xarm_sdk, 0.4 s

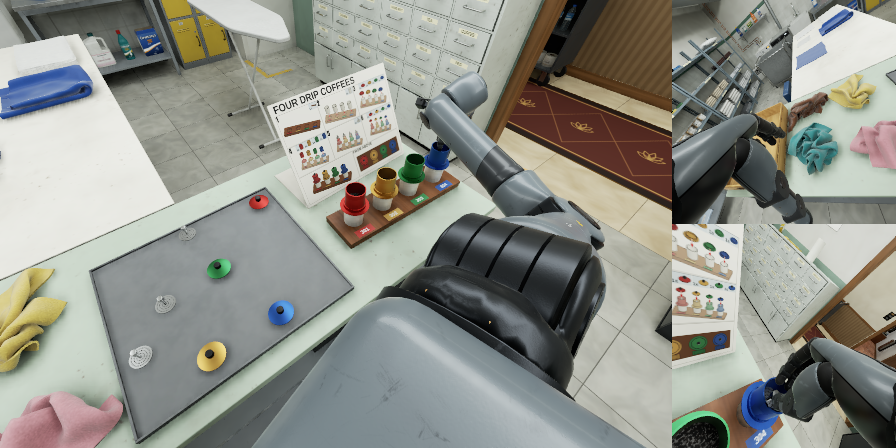R 305 -813 160, 1 -3 -100, 26 -96 3, 12, tips 17 32 123, 25 61 124, 6 62 125, -14 43 56. L 429 465 364, 0 0 -100, -98 -19 0, 96, tips 17 13 122, 29 -106 123, 6 -107 125, -18 -107 121. Base. Head -52 50. Camera 97 -61 659, 39 -50 -77, -79 -62 0
right.set_servo_cartesian([304.9, -813.3, 159.5, 178.3, -0.2, 15.2])
right.set_gripper_position(109)
right.move_thumb(16.8, 32.4, 123.4)
right.move_index(24.7, 60.7, 124.4)
right.move_middle(5.6, 61.5, 124.9)
right.move_ring(-13.6, 43.0, 56.2)
left.set_servo_cartesian([429.4, 465.3, 363.9, 179.7, -0.1, -79.3])
left.set_gripper_position(850)
left.move_thumb(16.9, 12.7, 121.9)
left.move_index(29.1, -106.0, 123.5)
left.move_middle(5.6, -106.9, 124.6)
left.move_ring(-18.0, -107.0, 121.0)
base.move(0.0, 0.0, 0.0)
head.move(-51.9, 50.5)

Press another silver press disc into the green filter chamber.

right.set_servo_cartesian([332.6, -772.6, 191.8, 178.3, -0.5, 18.1])
right.set_gripper_position(202)
right.move_thumb(16.8, 26.9, 123.4)
right.move_index(25.7, 66.2, 124.4)
right.move_middle(5.6, 67.0, 124.9)
right.move_ring(-13.4, 41.0, 64.9)
left.set_servo_cartesian([429.3, 465.6, 363.7, 179.7, -0.2, -79.3])
base.move(0.0, -0.1, 0.0)
